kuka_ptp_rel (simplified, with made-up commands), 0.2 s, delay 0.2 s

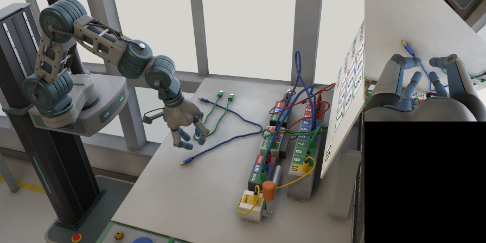R joints 73 -73 26 100 -15 42 -66, 551 -98 916, 18 19 -97, 22 95 22, 33, tips 0 -26 158, 26 0 158, 0 26 157, -26 0 158. Torso joints 579. Base. Camera 938 -900 1634, -37 72 -59, 92 38 -12

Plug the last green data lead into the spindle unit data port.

PTP_REL {A1 -2.20, A2 -1.07, A3 -1.44, A4 1.06, A5 1.71, A6 0.26, A7 10.07}
GRIP(33.6)
